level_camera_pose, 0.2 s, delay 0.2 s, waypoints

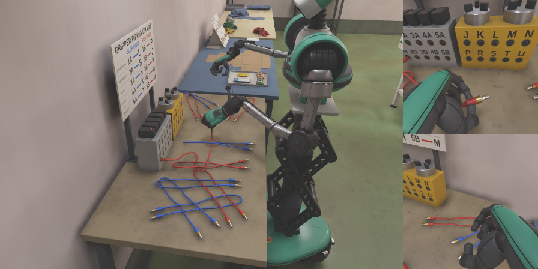R 99 638 1666, -7 87 -50, -99 0 14, 13, tips 18 27 107, 17 66 108, 6 43 74, -10 40 66, -22 39 60. L 38 741 1295, -12 86 50, 96 -2 27, 1, tips 17 -35 106, 19 -57 108, 7 -45 62, -10 -43 55, -22 -42 50. Base. Camera 818, 0 53 85, 100 0 0
R525660666493587450401500514013t500500500i500500500m500500500r500500500l500500500 L509685574488586550596498527001t500500500i500500500m500500500r500500500l500500500 B500500500

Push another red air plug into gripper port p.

L502685572470587540577497563001t503478486i504521485l501499500
